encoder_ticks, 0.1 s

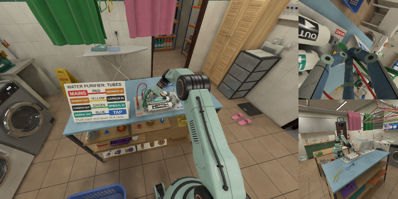R joints 6 53 62 42 85 -116, 572 107 118, -24 69 -68, -1 70 71, 0, tips 0 -2 146, 8 4 149, -7 6 148. Torso joints 293. Base. Head -12 46. Camera 50 194 686, 68 -14 -72, -20 -98 0
2115,2651,2750,2529,3018,725,0,0,-2,146,8,4,149,-7,6,148,293,0,0,2048,1917,2569

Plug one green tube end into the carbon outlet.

2110,2641,2752,2518,3015,738,17,0,14,136,-15,-9,132,16,-9,131,293,0,0,2048,1917,2569
